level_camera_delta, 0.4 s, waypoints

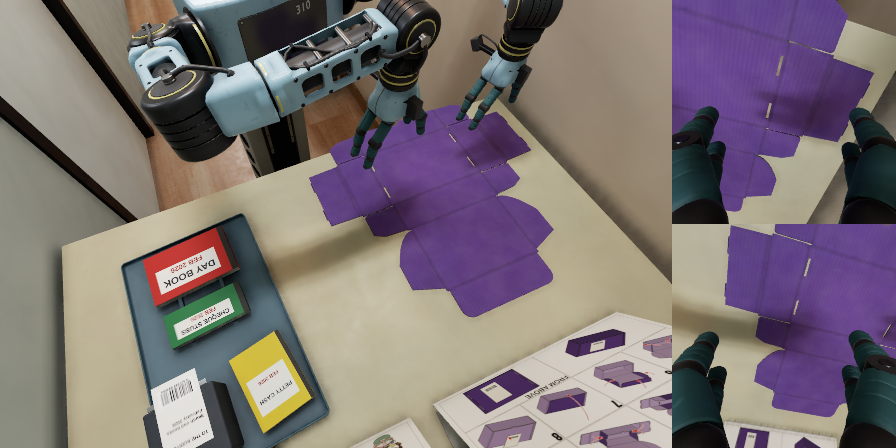R 84 493 446, 0 100 0, 80 0 60, 112, tips 19 -66 131, 19 66 131, -19 66 131, -19 -66 131. L 326 565 603, 0 100 0, 80 0 61, 112, tips 19 66 131, 19 -66 131, -19 -66 131, -19 66 131. Base. Camera 706, -3 88 47, 100 3 0

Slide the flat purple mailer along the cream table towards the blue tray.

R518611533500519500500 L479571477500522500500 B500500500
